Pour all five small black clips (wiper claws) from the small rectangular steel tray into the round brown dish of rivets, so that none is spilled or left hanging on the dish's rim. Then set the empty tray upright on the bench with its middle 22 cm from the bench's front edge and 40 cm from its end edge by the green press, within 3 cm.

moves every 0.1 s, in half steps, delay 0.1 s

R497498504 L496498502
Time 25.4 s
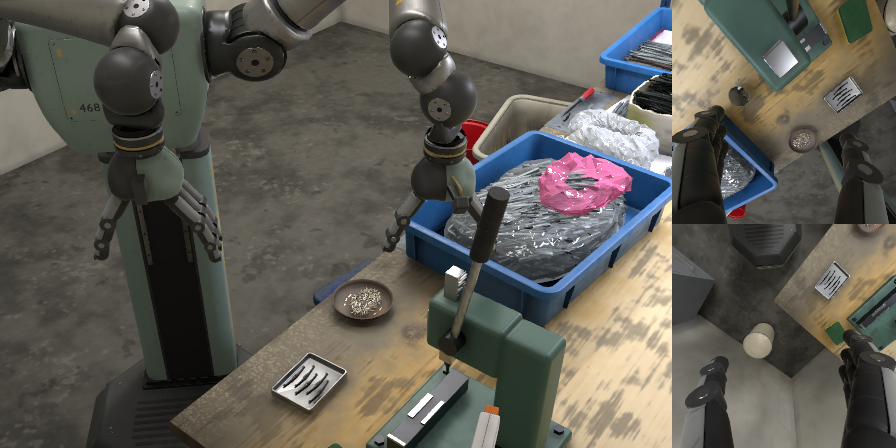C534 R439649459500600501600500508126t500425645i523574647m500574647r477574647e381578510 L536673491499600500400499490126t500576645i523426647m500426647r477426647e525572563

R497496504 L496494502
R496488502e504494500 L499486503e500490496
R495478503e504482498 L499476503e500480496
R495468503e504472500 L496466502e501470493
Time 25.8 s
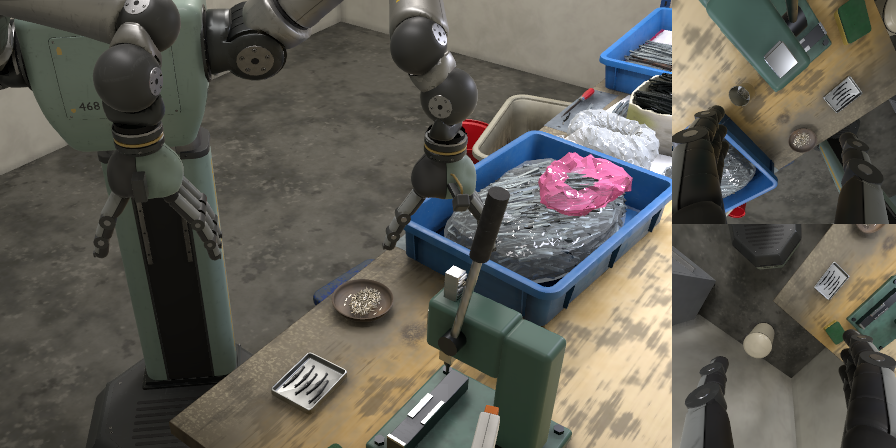C534 R439648459500600501600500508126t500425645i523574647m500574647r477574647e381577511 L536672491499600501400499490126t500576645i523426647m500426647r477426647e525572563

R496460505e508466502 L496458502e499464494
R497450504e512462505 L497450504e497458495
R497448504e512462505 L497448504e495456496
R497454504e510464502 L496454502e497460495
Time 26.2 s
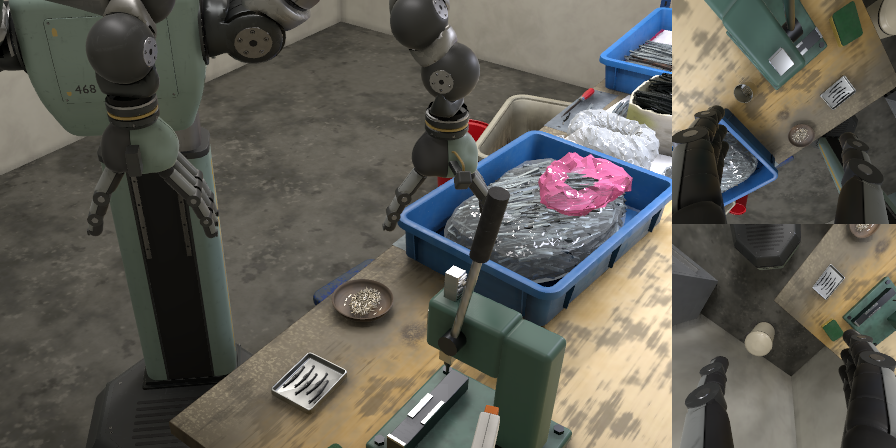C534 R439638459500600501600500508126t500425645i523574647m500574647r477574647e381568511 L536662491499600500400499490126t500576645i523426647m500426647r477426647e525563563

R497458504e507464501 L496456502e499460494
R496460502e506464499 L498458501e501460493
R496456502e507462501 L498454501e499458494
R496454505e508460502 L497452504e500458496
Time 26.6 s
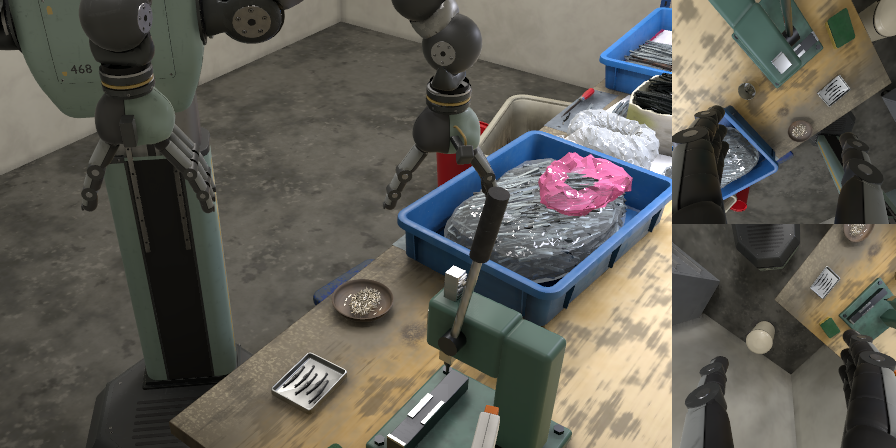C534 R439630459500600501600500509126t500425645i523574647m500574647r477574647e382559511 L536654491499600500400499490126t500576645i523426647m500426647r477426647e525554563

R496458505e505462502 L497456504e500460496
R496458505e506464499 L497458504e499462494
R497456504e507464501 L496454502e499460494
R497460504e506466499 L496458502e501462493
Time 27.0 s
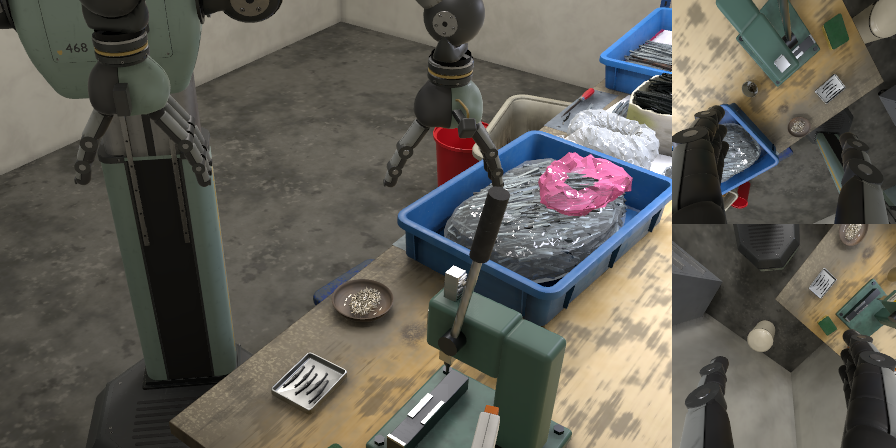C534 R439619459500600501600500509126t500425645i523574647m500574647r477574647e381550511 L536643491499600500400499490126t500576645i523426647m500426647r477426647e525544563

R496458502e507462501 L498456501e499458494
R495458503e507462501 L497456504e499458494
R496454505e507462501 L497454504e499458494
R496458505e507464501 L497456504e501460493
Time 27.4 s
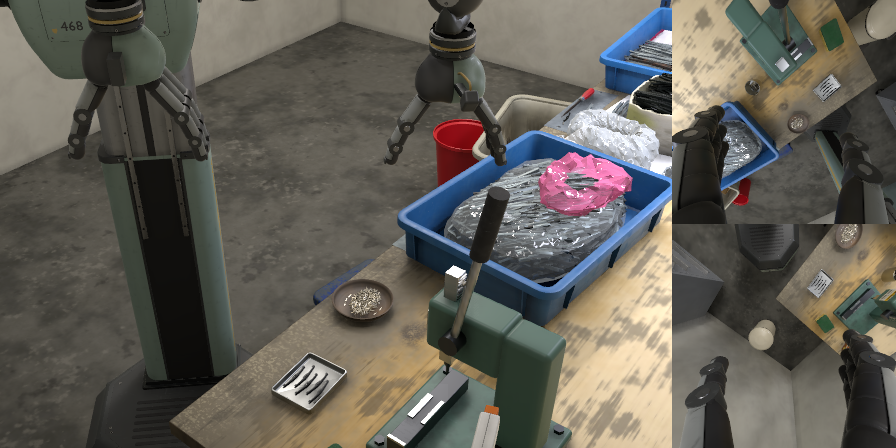C534 R439610459500600501600500508126t500425645i523574647m500574647r477574647e381540511 L536634491499600500400499490126t500576645i523426647m500426647r477426647e525535563

R497456504e507462501 L496454502e499460494
R497458504e507462501 L496456502e499460494
R497458504e507462501 L496458502e501460493
R496464505e504466495 L497464504e502462492
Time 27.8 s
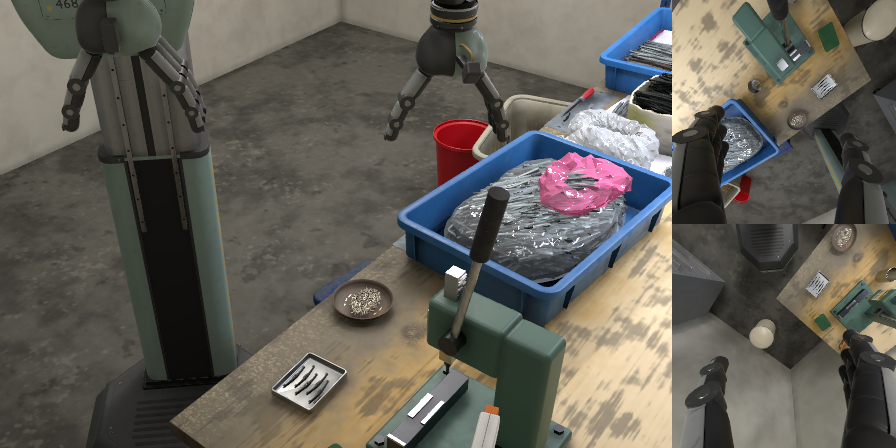C534 R439601459500600501600500508126t500425645i523574647m500574647r477574647e381531511 L536626491499600500400499490126t500576645i523426647m500426647r477426647e525526563

R496474505e501472493 L497472504e502470492
R495484503e503484496 L496482502e501482493
hold
hold
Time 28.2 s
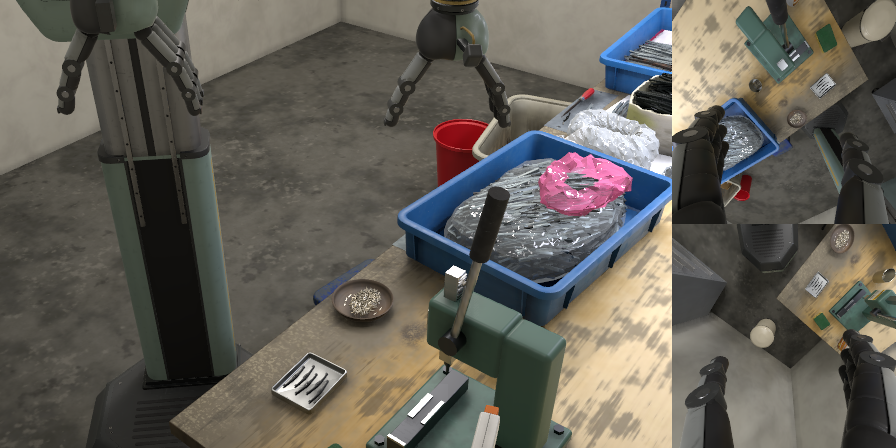C534 R439596459500600501600500508126t500425645i523574647m500574647r477574647e381524510 L536620491499600500400499490126t500576645i523426647m500426647r477426647e525519563

L499496503
hold
hold
L497496504
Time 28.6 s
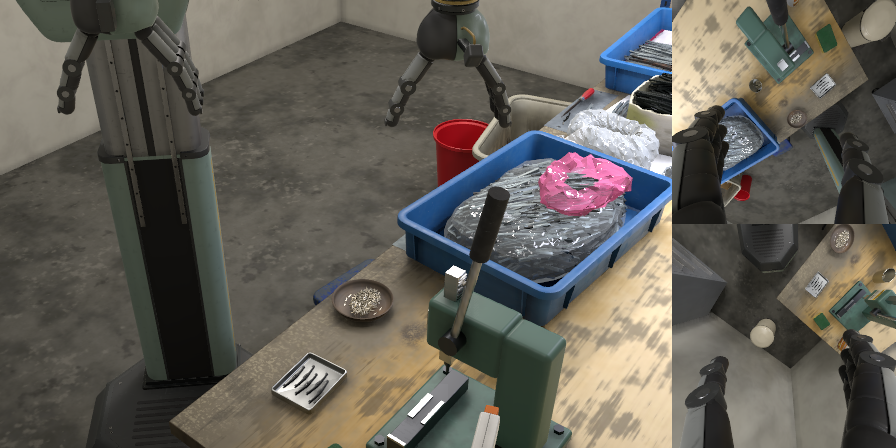C534 R439596459500600501600500508126t500425645i523574647m500574647r477574647e381524510 L536620491499600500400499490126t500576645i523426647m500426647r477426647e525519563

L503498505499498498500
L517502511495494496500
L534508521493490495500
L547516529491484491500
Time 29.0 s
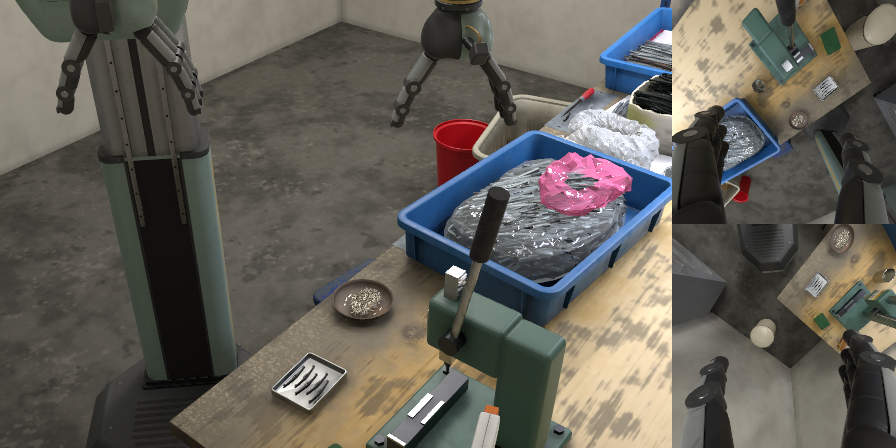C534 R439596459500600501600500508126t500425645i523574647m500574647r477574647e381524510 L539621492501600498401501487126t500576645i523426647m500426647r477426647e526519564

L557524535490480490500e532532539
L560534541489478488500e538542546
L559546543486476487500e538552550
L552554543486476487500e538560550
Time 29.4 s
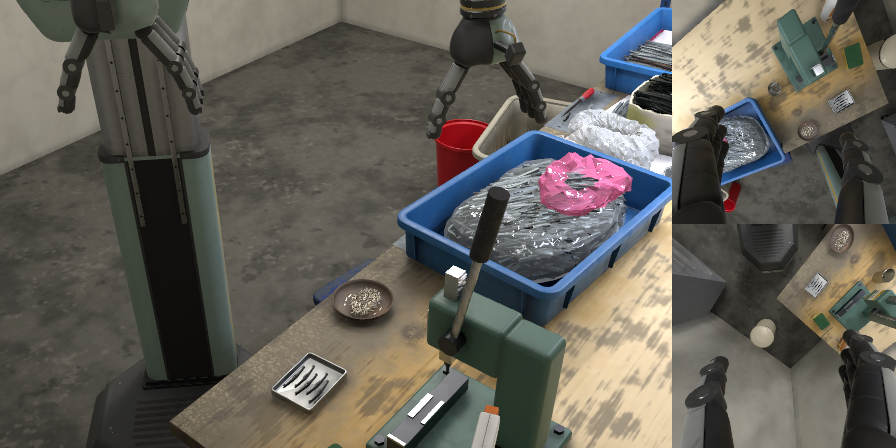C534 R439596460500600501600500508126t500425645i523574647m500574647r477574647e381524510 L550626499508599492404506474126t500576645i523426647m500426647r477426647e533526574

L540564540488478486500e540572545
L524570532489480488500e539580538
L509578520487482489500e536588529
L493578508487486489500e531594520
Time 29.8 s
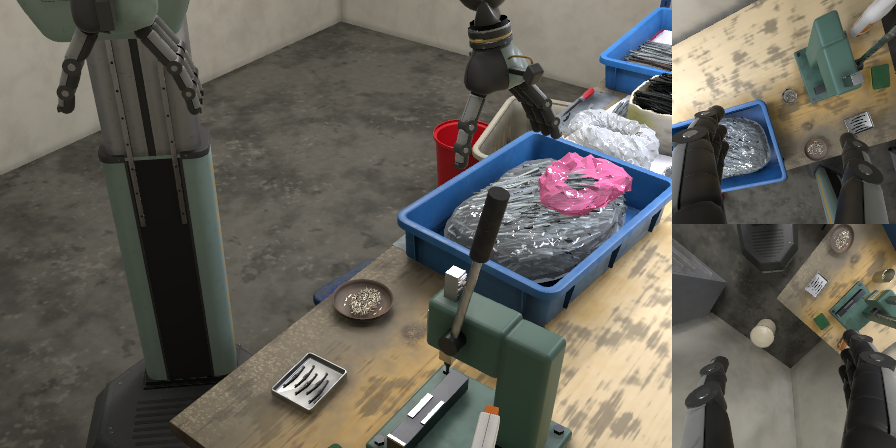C534 R439596460500600501600500508126t500425645i523574647m500574647r477574647e381524510 L560643507520597485411511456126t500576645i523426647m500426647r477426647e541540586

L477572494487490489500e525592509
L462562484487494489500e520594496
L452552473487498489500e516590487
L449540464487502489500e510578476
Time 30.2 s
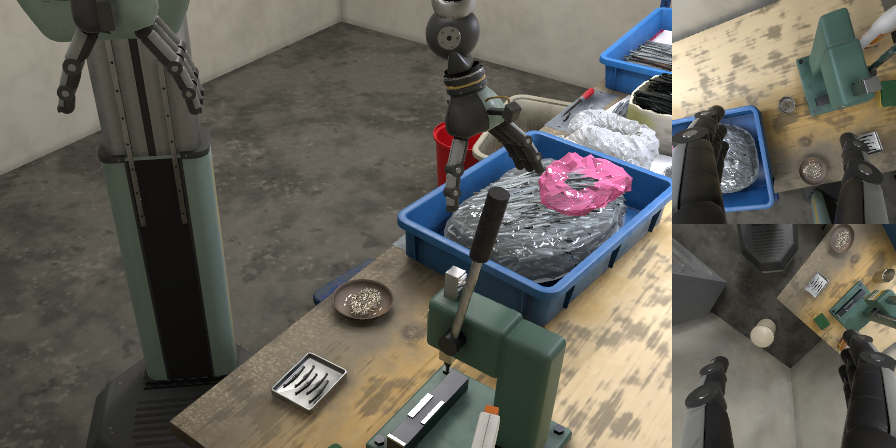C534 R439596459500600501600500508126t500425645i523574647m500574647r477574647e381524510 L555658504529593477415514449126t500576645i523426647m500426647r477426647e547560588

L446532463487504489500e506566474
L449520464488504490500
L455510467489504492500
L464506476490502494500
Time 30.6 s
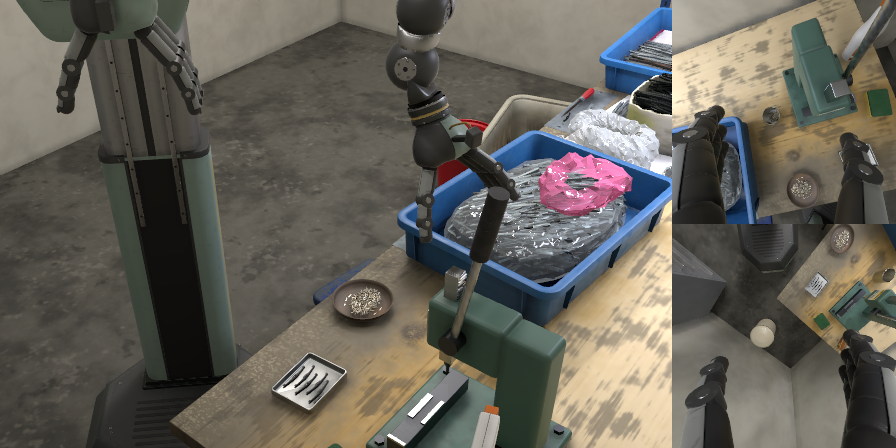C534 R439596459500600501600500508126t500425645i523574647m500574647r477574647e381524510 L544665496535588468415516450126t500576645i523426647m500426647r477426647e548574583

L475502484494502497500
L487498493496502497500
hold
hold
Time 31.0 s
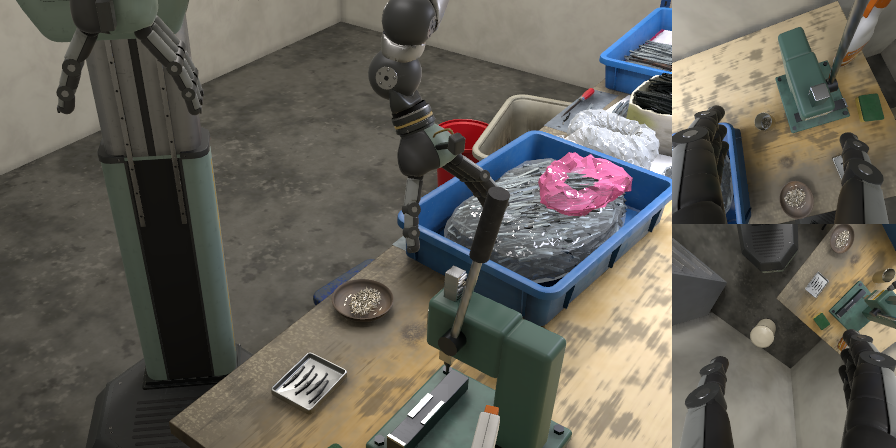C534 R439596459500600501600500508126t500425645i523574647m500574647r477574647e381524510 L540665492536586464414516451126t500576645i523426647m500426647r477426647e548579580

hold
L496498502
L489504501
L473518501497498499500
L453536500495496496500
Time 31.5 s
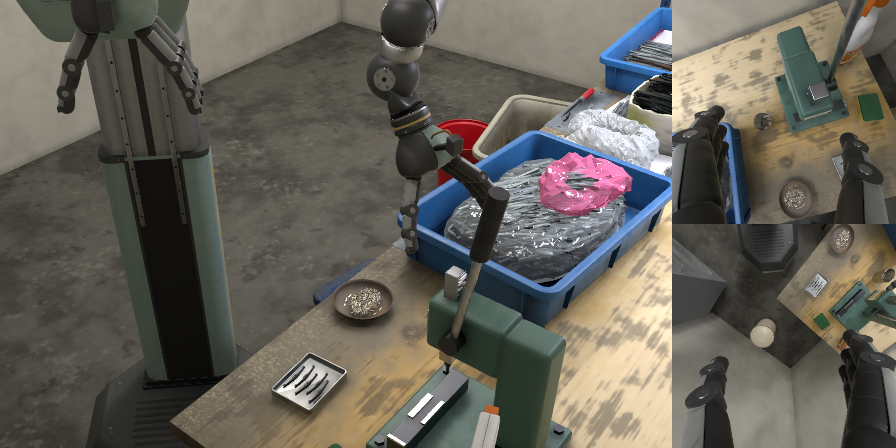C534 R439596459500600501600500508126t500425645i523574647m500574647r477574647e381524510 L539666492537586464414516451126t500576645i523426647m500426647r477426647e548580580

L431556498493494495500
L418568496490492494500
L418570496490492494500
L419570498492492493500
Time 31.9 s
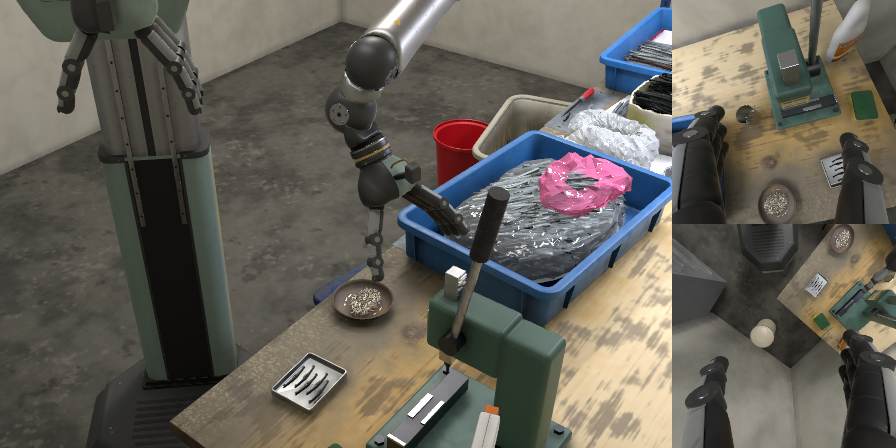C534 R439596459500600501600500508126t500425645i523574647m500574647r477574647e381524510 L524679491541582461418516446126t500576645i523426647m500426647r477426647e545595573

L422572498489492492500
L421574497489490492500
L422578498489490492500
L422578498489490492500
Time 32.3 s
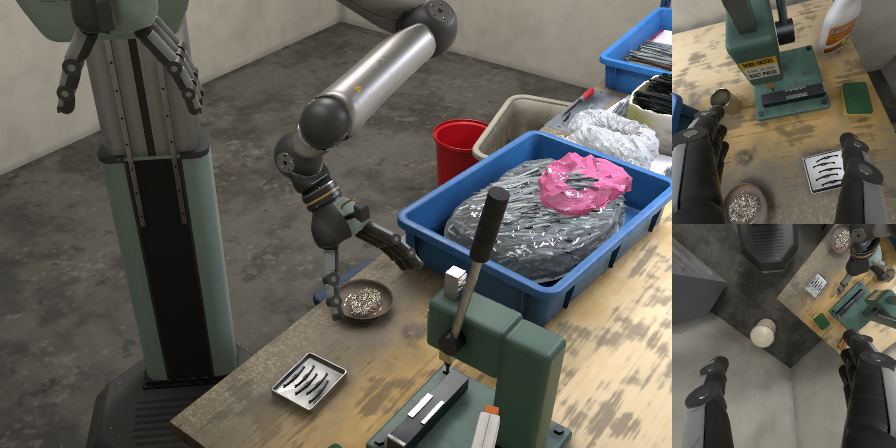C534 R439596459500600501600500508126t500425645i523574647m500574647r477574647e381524510 L508696490548577459422516439126t500576645i523426647m500426647r477426647e535616564

L427580498488490490500
L429582499486490491500
L437584497486490491500
L444582498486490491500
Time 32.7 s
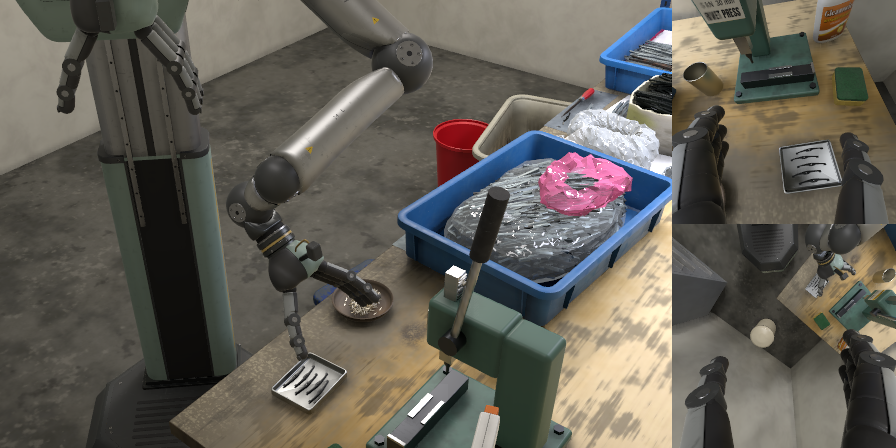C534 R439596459500600501600500508126t500425645i523574647m500574647r477574647e381524510 L493714489557569456429516432126t500576645i523426647m500426647r477426647e524626550

L453576500489492492500
L465564503493494495500
L477546503
L486530503
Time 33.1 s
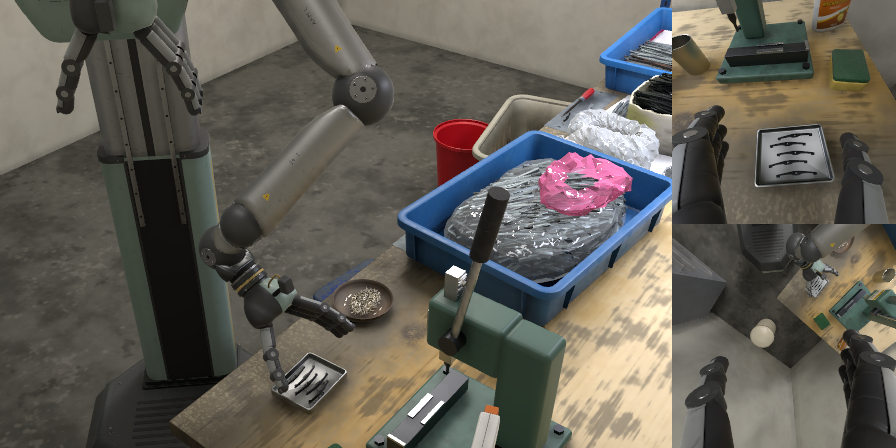C534 R439596459500600501600500508126t500425645i523574647m500574647r477574647e381524510 L484730488563563455433514427126t500576645i523426647m500426647r477426647e508633538

L492514502
hold
hold
hold
hold
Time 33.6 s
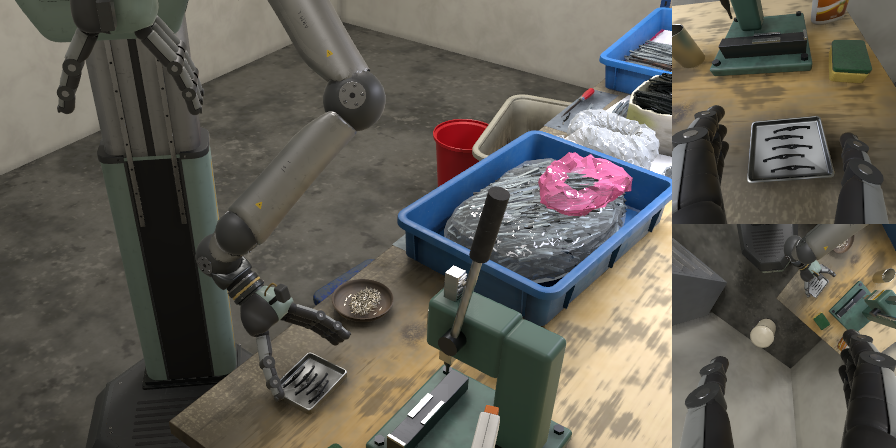C534 R439596459500600501600500508126t500425645i523574647m500574647r477574647e381524510 L483733488563563455433514427126t500576645i523426647m500426647r477426647e504635536

hold
L497496504
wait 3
L497500499
L495504496
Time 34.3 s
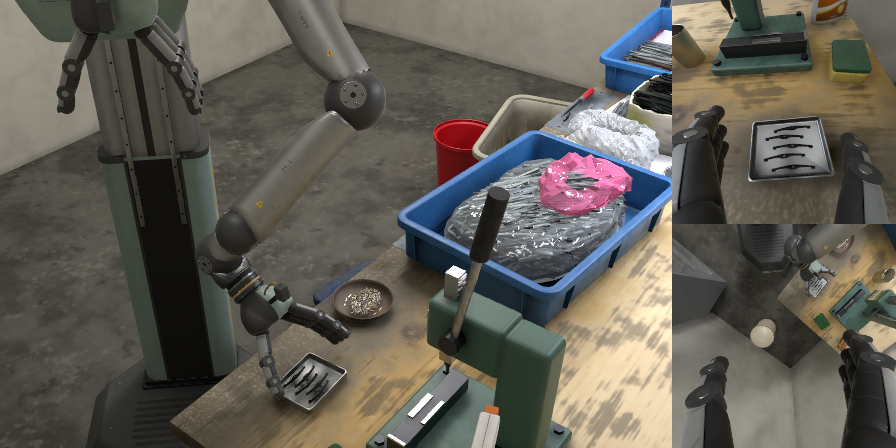C534 R439596459500600501600500508126t500425645i523574647m500574647r477574647e381524510 L483733489563563455433514427126t500576645i523426647m500426647r477426647e504635536

L495506496
L495506496
L494506497
L495506498
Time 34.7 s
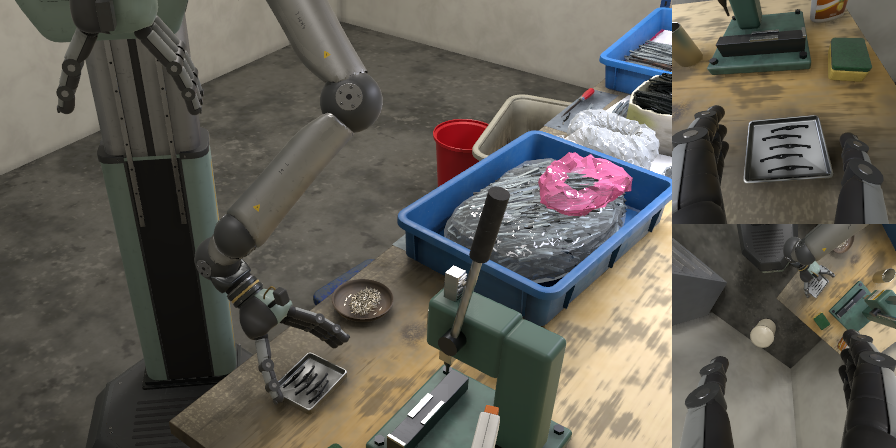C534 R439596459500600501600500508126t500425645i523574647m500574647r477574647e381524510 L482734487563563455433514427126t500576645i523426647m500426647r477426647e503635535

L497508499
L498508501
L498508501
L498508501
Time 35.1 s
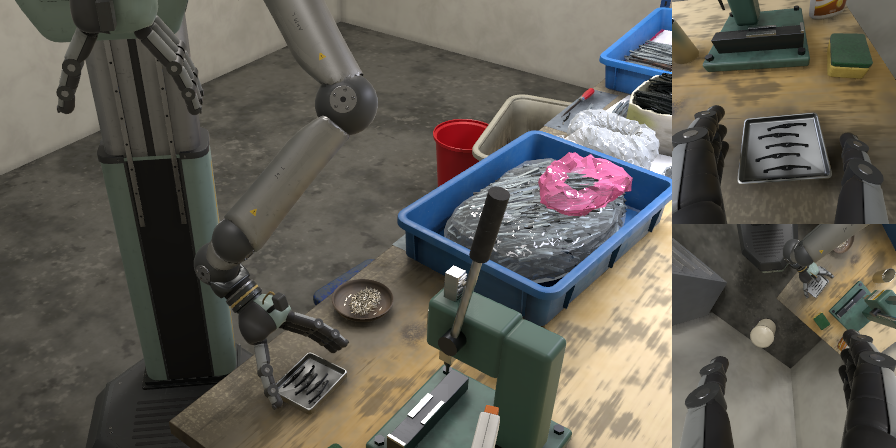C534 R439596459500600501600500508126t500425645i523574647m500574647r477574647e381524510 L482736487563563455433514427126t500576645i523426647m500426647r477426647e501635534

L498510501
L498510501
L498508501
L499508503
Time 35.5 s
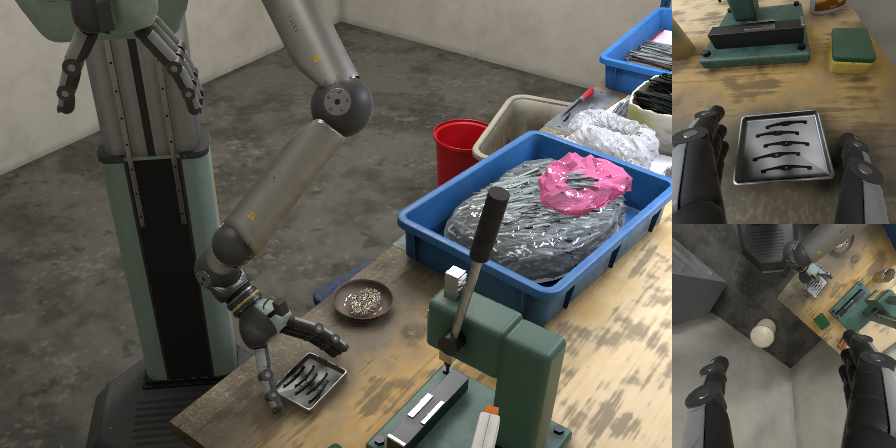C534 R439596459500600501600500508126t500425645i523574647m500574647r477574647e381524510 L482739487563563454433514427126t500576645i523426647m500426647r477426647e499636533

L497510504
L496508502
L498496501
L499496503
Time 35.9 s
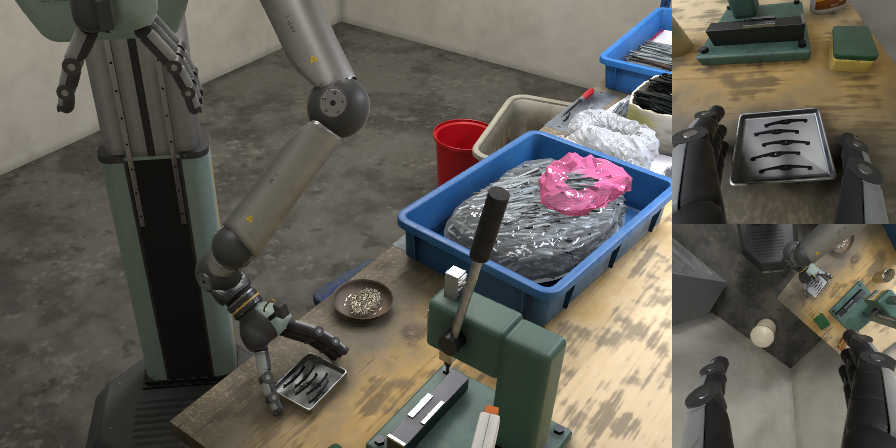C534 R439595460500600501600500508126t500425645i523574647m500574647r477574647e381524510 L482740487563563454433513427126t500575645i523426647m500426647r477426647e498636532

hold
hold
hold
hold
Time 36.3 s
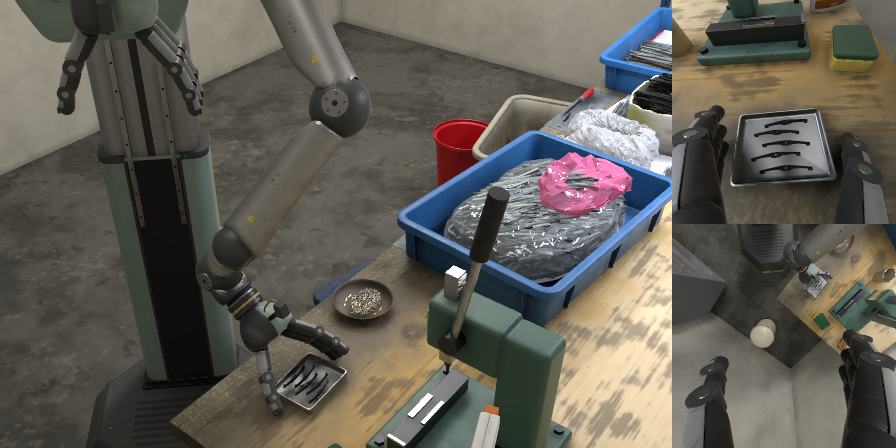C534 R439596459500600501600500508126t500425645i523574647m500574647r477574647e381524510 L482740487563563454433514427126t500576645i523426647m500426647r477426647e499636533

L496496502
L496494502
hold
hold
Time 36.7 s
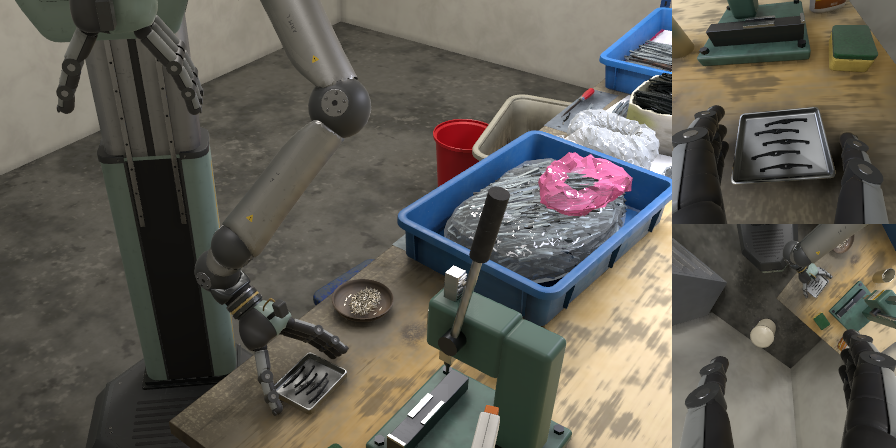C534 R439596460500600501600500508126t500425645i523574647m500574647r477574647e381524510 L482740487563563454433514427126t500576645i523426647m500426647r477426647e499636533

hold
Lt500502498i500502500m500501499r500502500
Lt500495501i500515504r500515504
Li500518505m500502499r500518505
Lt500492502i500518504m500504500r500518504
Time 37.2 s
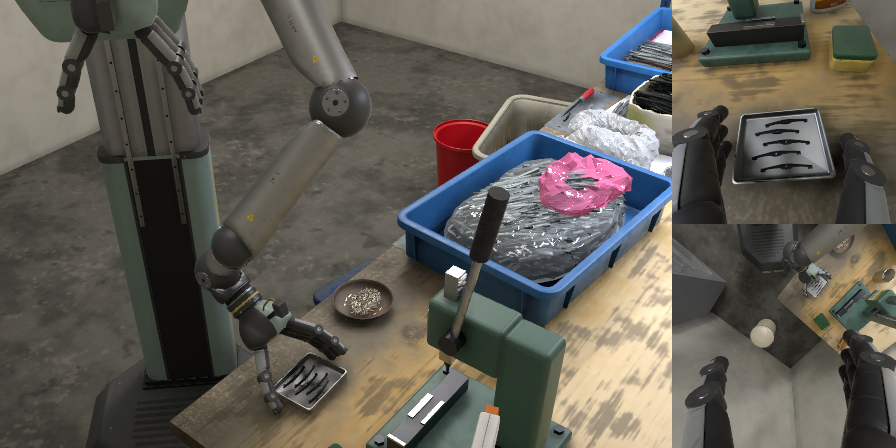C534 R439596460500600501600500508126t500425645i523574647m500574647r477574647e381524510 L482739487563563455433514427126t500574645i523433649m500427646r477433649e499636533

Lt500492502i500519503m500506501r500519503
Lt500492502i500519502m500506501r500519502
Lt500492502i500519501m500506501r500519501
Lt500491502i500519500m500505500r500519501
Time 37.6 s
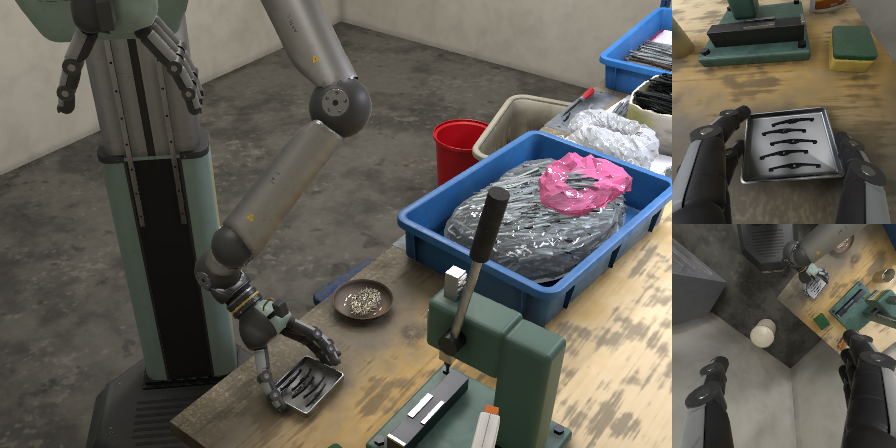C534 R439596460500600501600500508126t500425645i523574647m500574647r477574647e381524510 L482739487563563455433514427118t500569646i523456652m500433647r477447652e499636533

Lt500490502i500518499
Lt500488503i500518498
Lt500484503i500518497
Lt500480503i500517496
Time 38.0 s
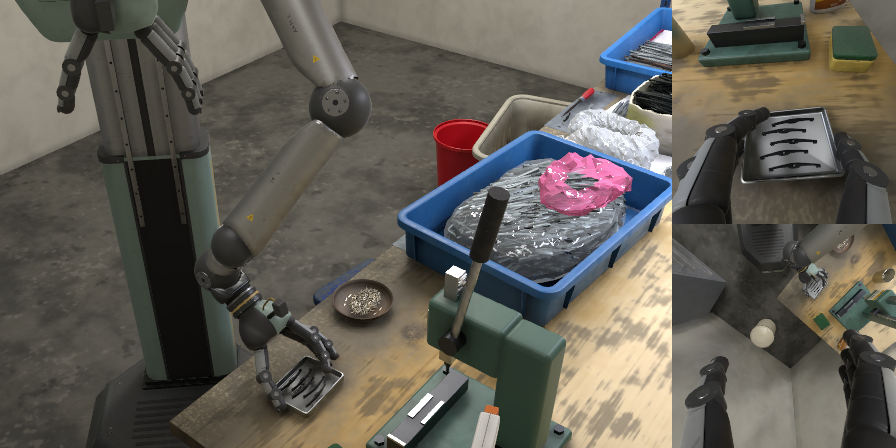C534 R439596460500600501600500508126t500425645i523574647m500574647r477574647e381524510 L482739487563563454433514427113t500569646i523477651m500438647r477447652e499636533

L501496502t500477504i500513496
L506480511501498502500
L512462518503498505500
L520456528510500515500
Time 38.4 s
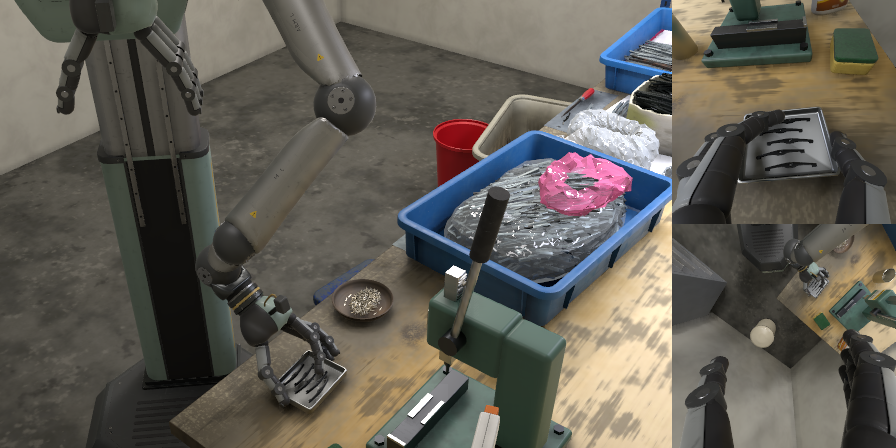C534 R439596459500600501600500508126t500425645i523574647m500574647r477574647e381524510 L482738488563564455433514427108t500564647i523491648m500438647r477443651e501636534

L523456531518500525500
L525462530520500530500
L527468529520500530500
L526474527521502527500
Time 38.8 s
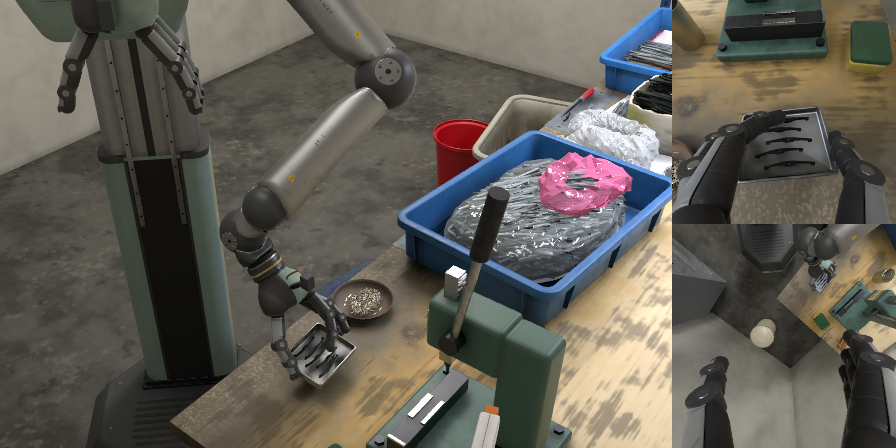C534 R439596460500600501600500508126t500425645i523574647m500574647r477574647e381524510 L488729495549580465431510428107t500562648i523492647m500438647r477442651e517629543

L525478530521500527500
L522482529520494528500
L522484529517486527500
L522488529516480526500
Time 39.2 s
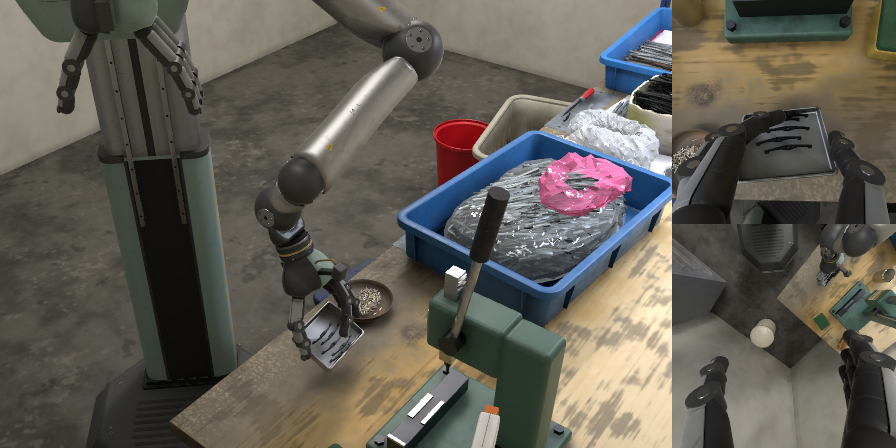C534 R439596459500600501600500508126t500425645i523574647m500574647r477574647e381524510 L493725501531593478431506428107t500562648i523492647m500438647r477442651e528620551

L521490527514476522500
L520492525511474521500
L518494525510472522500
L516496526509470520500
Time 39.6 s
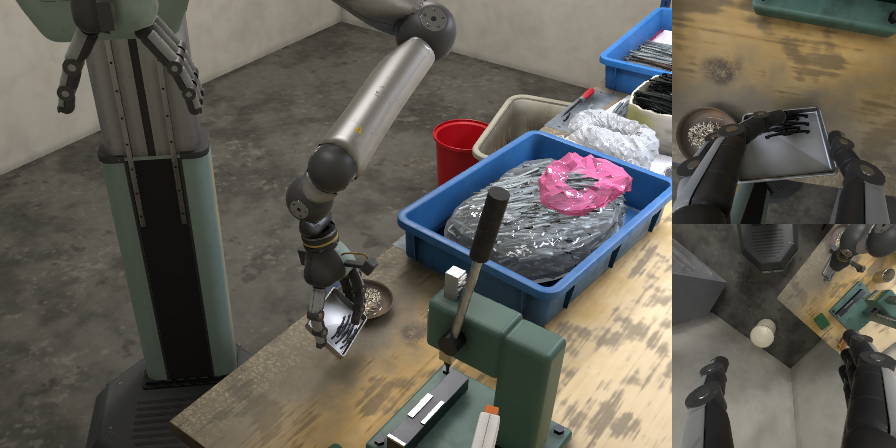C534 R439596459500600501600500508126t500425645i523574647m500574647r477574647e381524510 L498724507517598492445503416107t500562648i523492647m500438647r477442651e534615556

L516496526507470517500
L519496526505468513500
L517498527501466511500
L515498528500466509500
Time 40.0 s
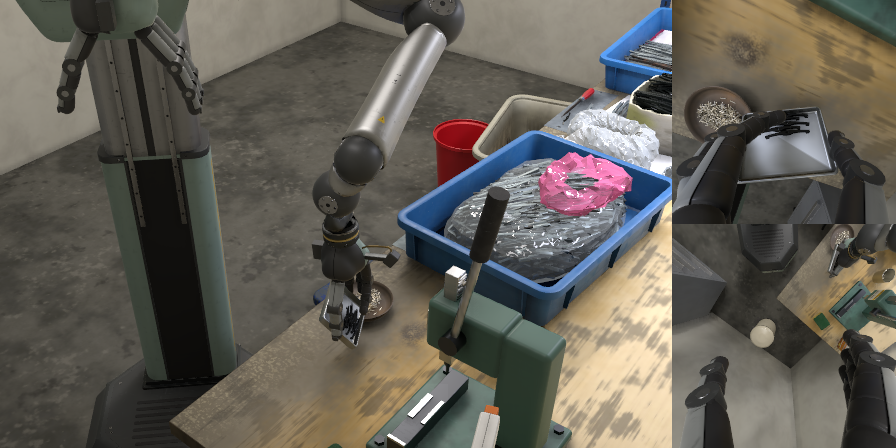C534 R439596459500600501600500508126t500425645i523574647m500574647r477574647e381524510 L501724512507600498463501407107t500562648i523492647m500438647r477442651e537611561

L514498526501466506500
L511498526500464504500
L511498526500464504500
L509498525498464505500
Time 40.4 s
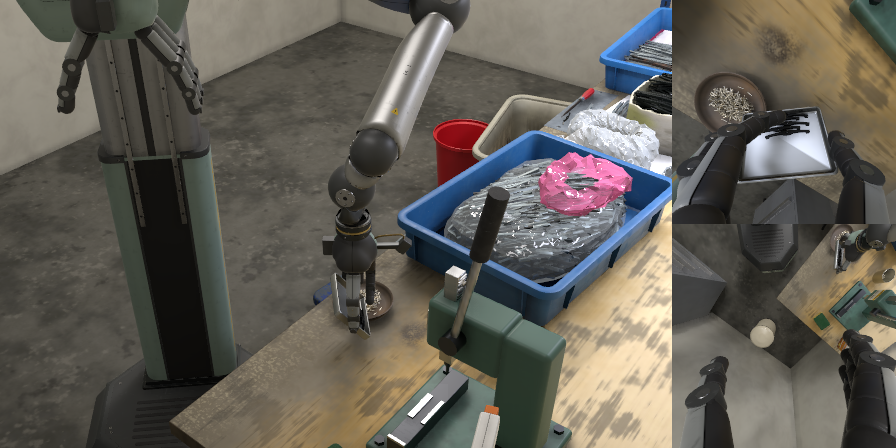C534 R439596460500600501600500508126t500425645i523574647m500574647r477574647e381524510 L504724517502600500489500401106t500562648i523492647m500438647r477442651e540608566

L510498522498466505500
L508498523498464505500
L508498523498464505500
L508498523497466504500
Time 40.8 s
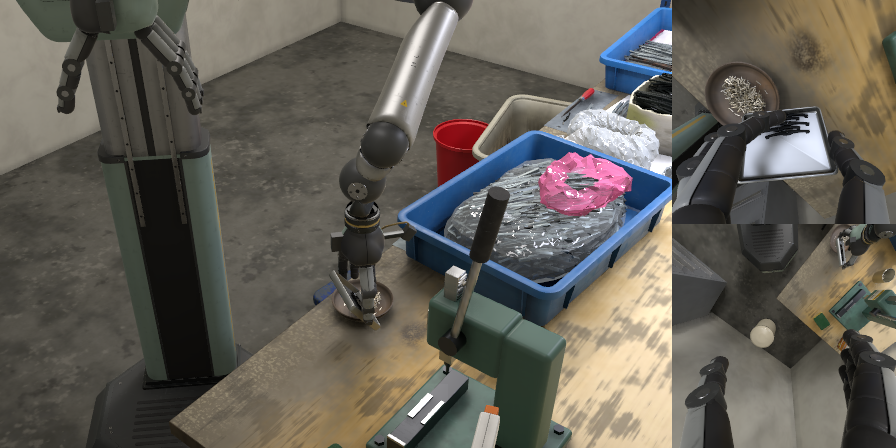C534 R439596459500600501600500508126t500425645i523574647m500574647r477574647e381524510 L506724523498600499520500402106t500562648i523492647m500438647r477442651e542604571

L507498521497466504500
L506498520497464504500
L503498519497464504500
L503498519496464505500
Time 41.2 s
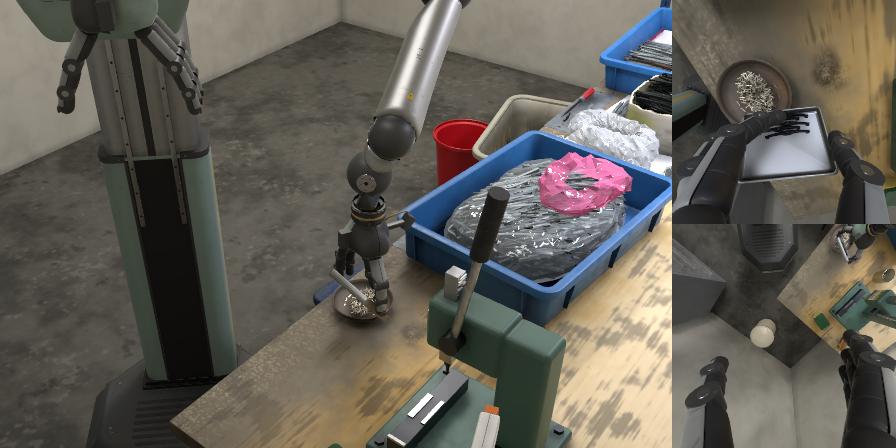C534 R439596459500600501600500508126t500425645i523574647m500574647r477574647e381524510 L508724527496600497542499409106t500562648i523492647m500438647r477442651e544601575

L502498517496464505500
L500498513497464504500
L498498508496466505500
L495498507495466503500
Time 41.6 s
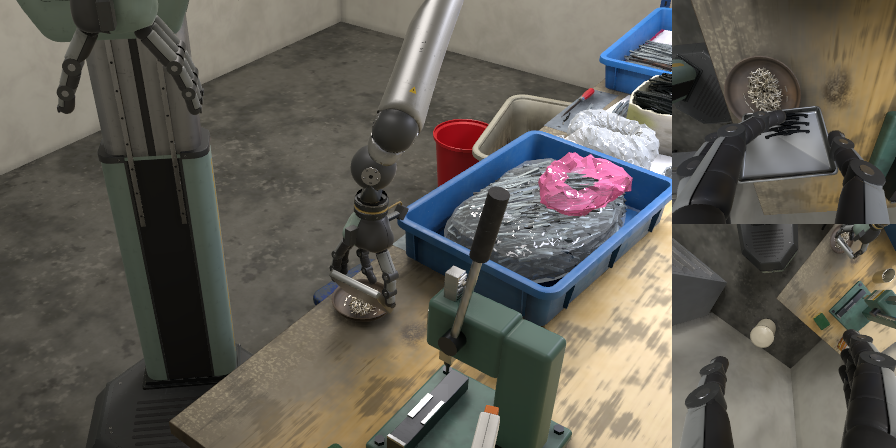C534 R439596460500600501600500508126t500425645i523574647m500574647r477574647e381524510 L509724530494600493568499427106t500562648i523492647m500438647r477442651e545598578

L492498506495464503500
L494498506495464503500
L496498505495466503500
L494498506495466503500
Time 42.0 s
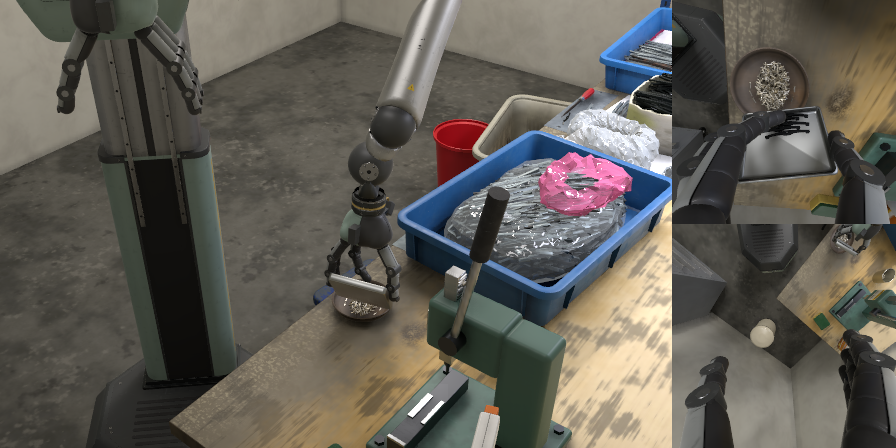C534 R439596459500600501600500508126t500425645i523574647m500574647r477574647e381524510 L508724531495599488585498448106t500562648i523492647m500438647r477442651e545597580

L492498506492466502500
L494500506492470502500
L494500506494478501500
L496498502497488499500
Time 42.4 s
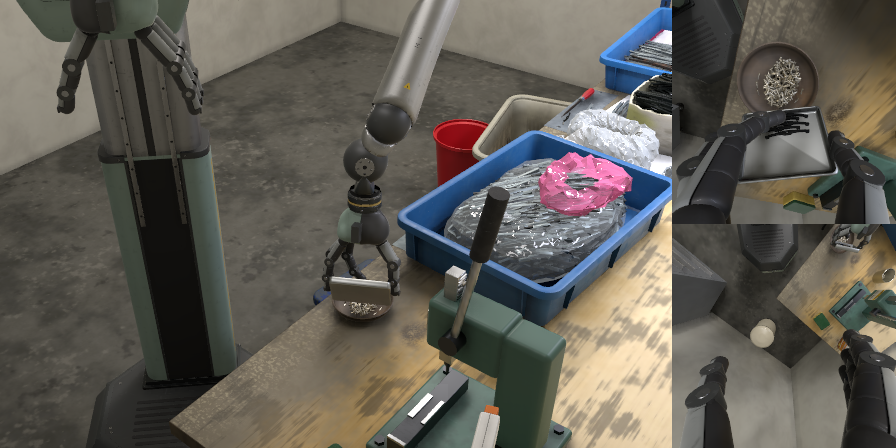C534 R439596459500600501600500508126t500425645i523574647m500574647r477574647e381524510 L507724531496598482595498468106t500562648i523492647m500438647r477442651e545596582

hold
hold
hold
hold
L498500508489500501500
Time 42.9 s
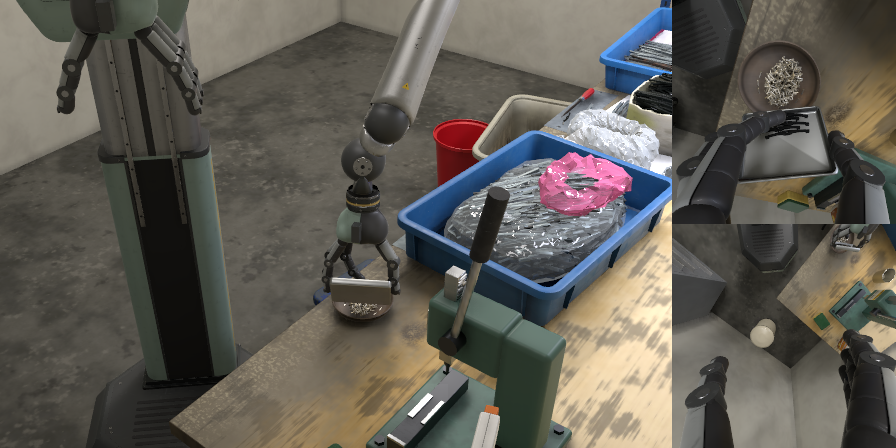C534 R439596459500600501600500508126t500425645i523574647m500574647r477574647e381524510 L507725531498598481596497473106t500562648i523492647m500438647r477442651e545596582

L498504513477500503500
L500506516470500503500
L500506518464500501500
L501506520464500501500
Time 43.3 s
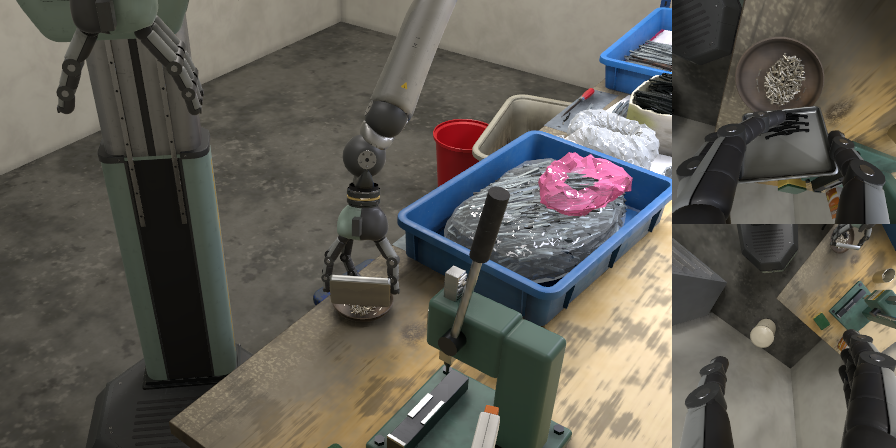C534 R439596460500600501600500508126t500425645i523574647m500574647r477574647e381524510 L507726533496594465596494474106t500562648i523492647m500438647r477442651e546595585

L500506518469500501500
L499506514473500501500
L499506512476500502500
L498506510480498501500
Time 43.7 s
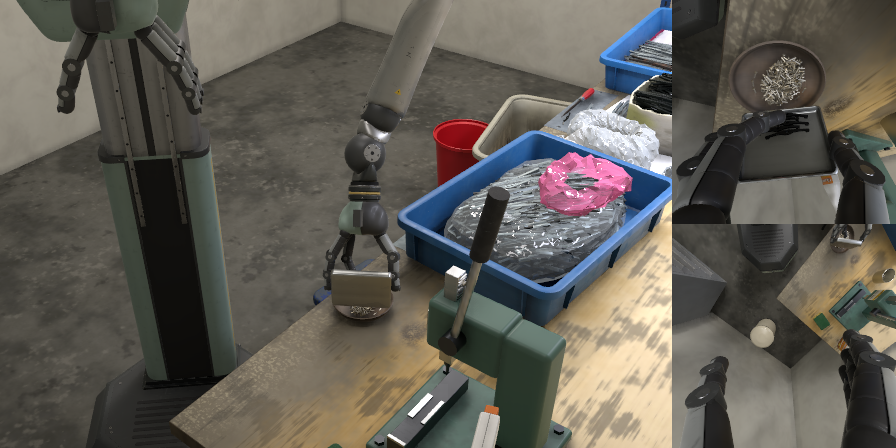C534 R439596460500600501600500508126t500425645i523574647m500574647r477574647e381524510 L507727536496584446596489476106t500562648i523492647m500438647r477441651e544599589

L498504510484498500500
L498502510485500501500
L499502507485500501500
L499502507487500500500
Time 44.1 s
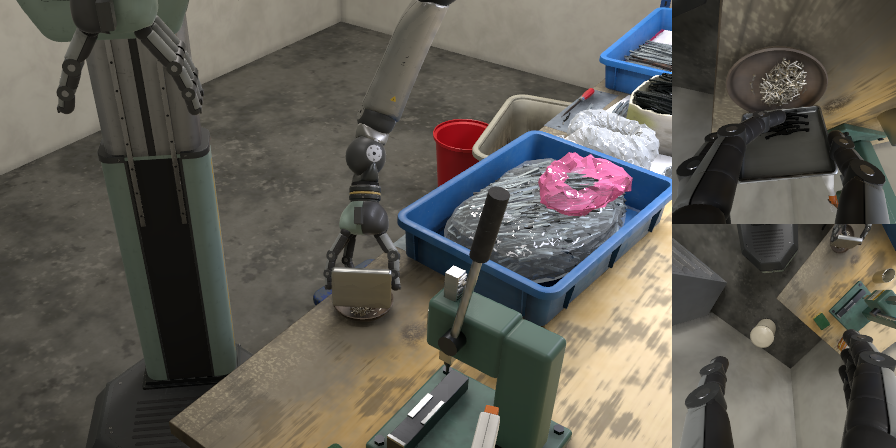C534 R439596460500600501600500508126t500425645i523574647m500574647r477574647e381524510 L508728537495576436597487478106t500562648i523492647m500438647r477441651e542604592

L498500508487500500500
L499500507485500501500
L499502507485500501500
L499502507485500501500
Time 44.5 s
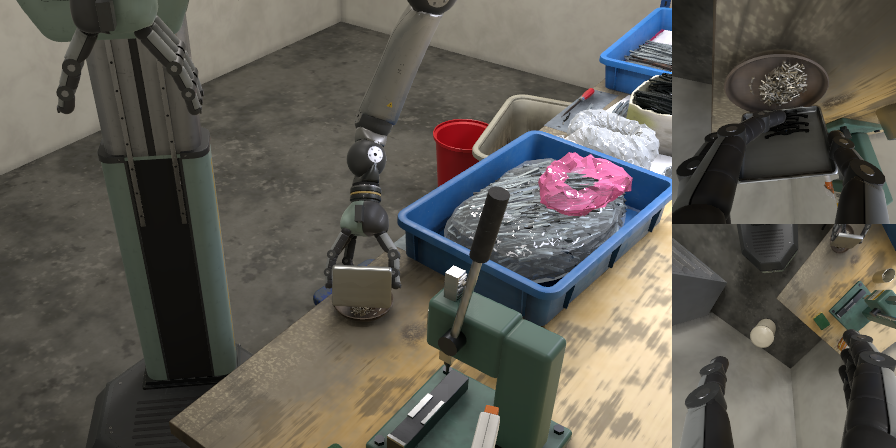C534 R439596459500600501600500508126t500425645i523574647m500574647r477574647e381524510 L508729538494569428597486479106t500562648i523492647m500438647r477441651e540609594

L499500507487500500500
L498502508487500500500
L499502507485498501500
L498500510485498501500
